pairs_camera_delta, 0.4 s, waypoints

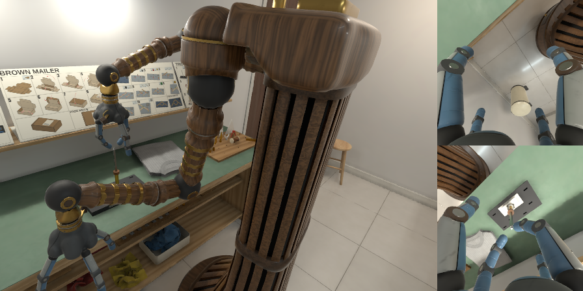R -441 -11 1044, -10 89 44, -79 -34 50, 190, tips 0 -98 183, 23 0 179, 0 111 177, -22 0 179. L -430 382 768, -10 89 44, 56 -32 76, 195, tips 0 110 179, 110 0 179, 0 -110 179, -110 0 179. Base. Camera 791, 10 -89 -45

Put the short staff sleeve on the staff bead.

R: position x=+26 y=-9 z=+29 rotation rx=+0.2 ry=-0.7 rz=-0.5 grip=-63 thumb thumb_x=+0 thumb_y=+44 thumb_z=+3 index index_x=+0 index_y=+0 index_z=+0 middle middle_x=+0 middle_y=-23 middle_z=+7 ring ring_x=+0 ring_y=+0 ring_z=+0 | L: position x=+0 y=+0 z=+0 rotation rx=-0.1 ry=+0.0 rz=+0.0 | base forward=+0 left=+0 turn_left=+0.0
